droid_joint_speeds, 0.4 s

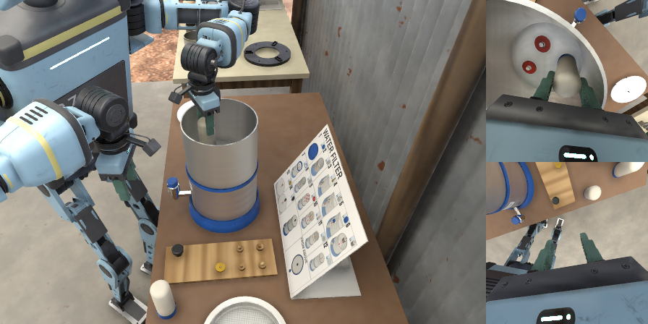R joints 110 40 -93 128 -84 88 57, 337 -139 358, -1 1 -100, 49 -87 -1, 50. L joints 94 48 -86 133 84 -93 144, 321 177 306, 0 1 -100, -86 51 1, 47. Torso joints 497. Base. Camera 846 -478 962, -38 61 -69, 86 52 -1

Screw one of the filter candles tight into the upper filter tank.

[0.01, 0.00, 0.01, 0.00, 0.01, 0.01, 0.00, 0.54, 0.07, 0.01, -0.07, 0.00, 0.03, 0.05, -2.18, 0.66, -0.002, 0.000, 0.000, 0.000]
